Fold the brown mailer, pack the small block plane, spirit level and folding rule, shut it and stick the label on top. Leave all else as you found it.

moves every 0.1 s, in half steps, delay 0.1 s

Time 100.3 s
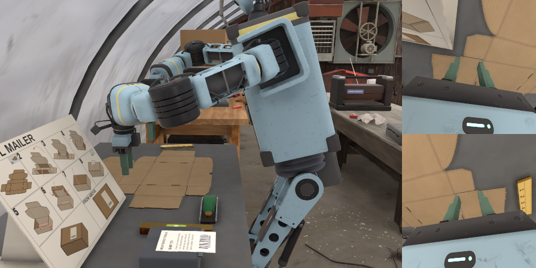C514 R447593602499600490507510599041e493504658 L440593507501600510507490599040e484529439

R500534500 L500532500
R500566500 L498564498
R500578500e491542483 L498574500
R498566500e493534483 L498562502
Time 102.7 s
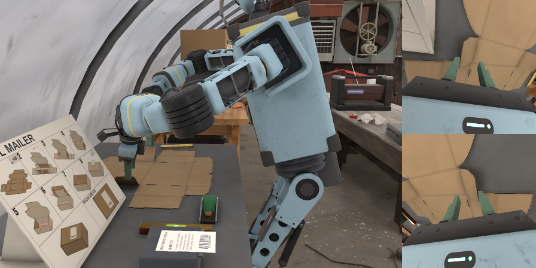C514 R446595592496592462506538592041e497515664 L440594517484591539506462592041e493533433

R504482509482498499500 L501482494519496507500
R504510544482500501500 L499508458520494509500e544480460
R506544566478500502500 L499542435522494508500
R505566552478500500500e537562528 L499566447521496506500
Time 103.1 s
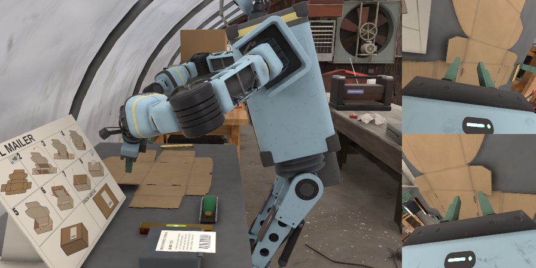C514 R447596597496586449505551586041e504522672 L440595512477583551506449586040e501530425

R500564520482502501500 L496564478519498503500
R497544482490500502500 L500544514512498500500
R496512456496500501500 L503512542504500499500
R497472448 L505474552499506492500
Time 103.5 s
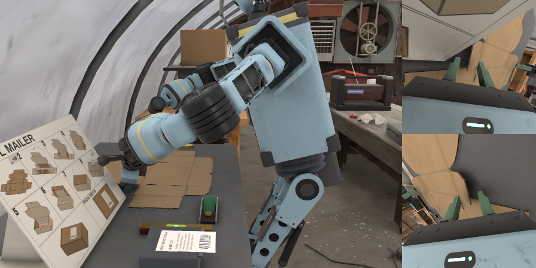C514 R446607598496580440505561579041e505530671 L440605510475576560506439579040e502535426

R499452451 L503454550497512484500
R496452444e474466478 L504454558498514480500
R496468434 L504466566498516478500
R495488428 L504488570498516480500
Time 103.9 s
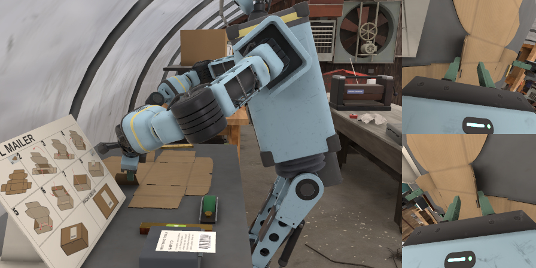C514 R446598586495580440505561579041e500524666 L441597523489579561505440580041e493536433

R495508428 L505508572499512484500
R497522438 L505524562500508488500
R497532452500500500500 L505532548501506494500e473520541
R498536468 L504536532
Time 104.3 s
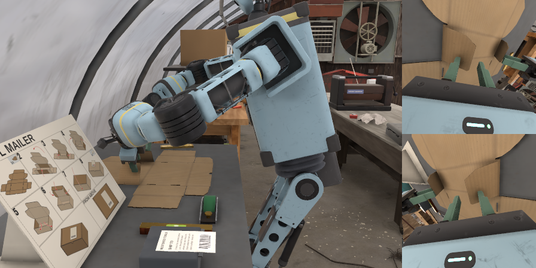C514 R445600572496580440505561579041e495527656 L442599537503580560505440579040e485541444

R498532480 L502532520500500500500
R500520490 L502522510
R501502496502500500500 L501504504
R502464502510500498500e487454498 L502464500492500499500
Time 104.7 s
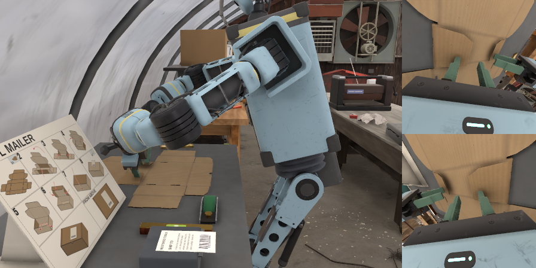C514 R445605568496580440505560580041e494530653 L442604541504580560505439579040e484543447

R507430505518500499500e482418499 L505428495482500501500
R520420523526500499500e489400508 L518418474474500503500
R535434538528500497500e499408514 L531434456470500501500
R526460530518500499500 L521460468480500502500
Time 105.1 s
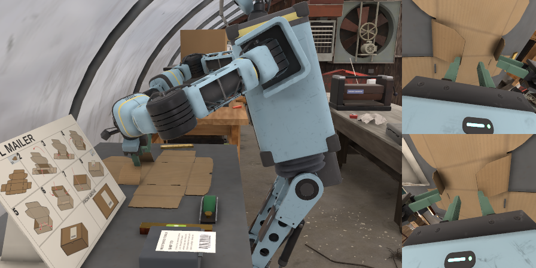C514 R448591571496588453506548588041e492510655 L445590537503588548506452588040e482533444

R510488510
hold
L498500500
hold
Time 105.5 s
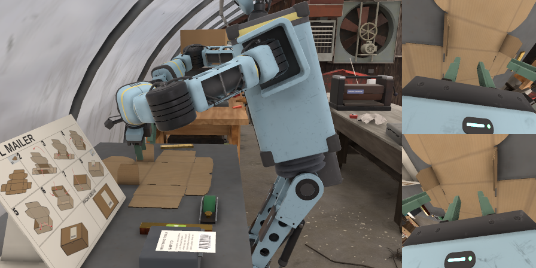C514 R450588574497590457506543590041e492508655 L446587535502590543506457590040e482532443

hold
hold
R500500500
hold
hold
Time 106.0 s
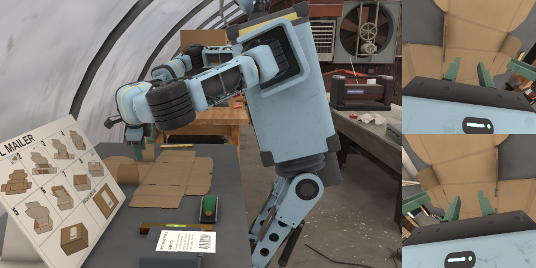C514 R450588573497590457506543590041e492508655 L446587534502590543506457590040e482532443

R531504539512500500500 L527504457488500500500
R561508581524500498500 L551508412476500500500
R565514600526500497500e531462549 L552514393476500502500
R557524604522500498500e535474549 L541524391478500502500
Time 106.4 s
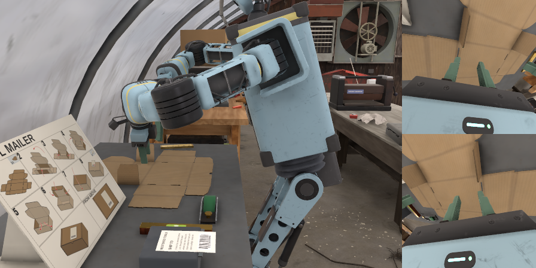C514 R460590588498595470506530595041e496502663 L455589519501595531506469595040e489528434

R545534606520500498500e537488550 L529532389480502500500
R537536607518500499500e542508555 L523534390482502499500
R535540607516500497500e549526560 L521538391484500501500
R534538602516500497500e553538558 L520538395484500501500
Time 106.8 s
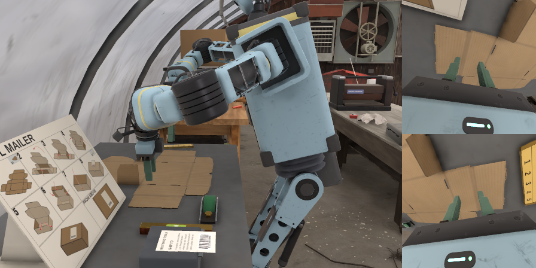C514 R469597611499598483507517598041e506503675 L460597495501598517507483598040e502523423

R526542579514500498500e540536540 L516542418488500500500
R519550551510500498500e524540522 L513550445492500499500
R509552525e512544510 L505550473494500501500
R503548504 L501548496
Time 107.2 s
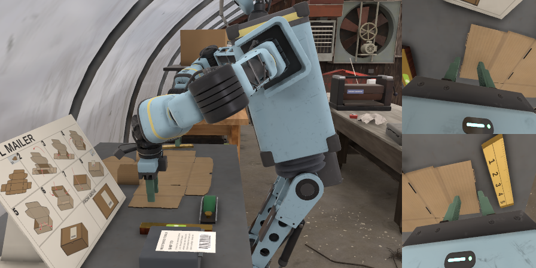C514 R474608623500599490507510599041e512512682 L463607481501599510507490599040e507523420

R498532490 L500532512
R499514482 L499514518
R498504480 L502504522
R498502480 L504502520
